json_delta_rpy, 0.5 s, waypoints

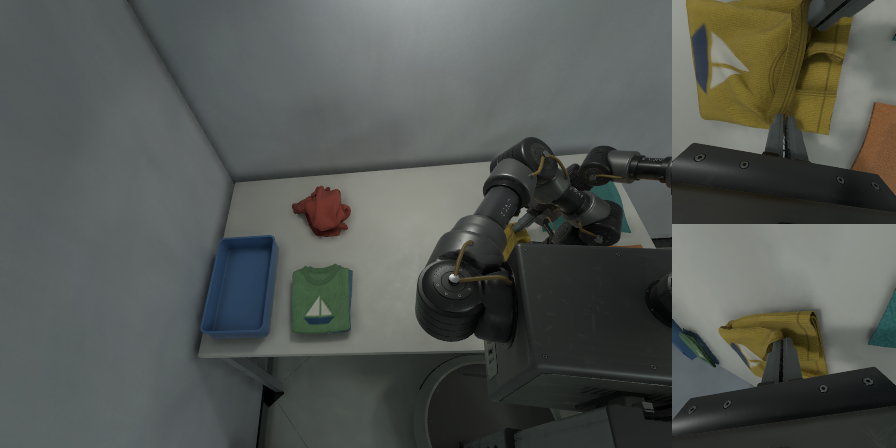R 514 -12 40, -24 54 -81, 10 -81 -57, 2. L 387 -15 41, 15 28 -95, 11 -96 -26, 4. Base. Camera -161 329 1074, 53 19 -83, 13 -98 -14

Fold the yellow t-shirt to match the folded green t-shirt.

{"right": {"position": {"x": 5.5, "y": -5.2, "z": 0.2}, "rotation": {"roll": -0.6, "pitch": 0.0, "yaw": 0.0}, "grip": 0.00}, "left": {"position": {"x": 0.4, "y": 0.4, "z": 0.4}, "rotation": {"roll": -0.1, "pitch": 0.0, "yaw": 0.0}, "grip": 0.00}}
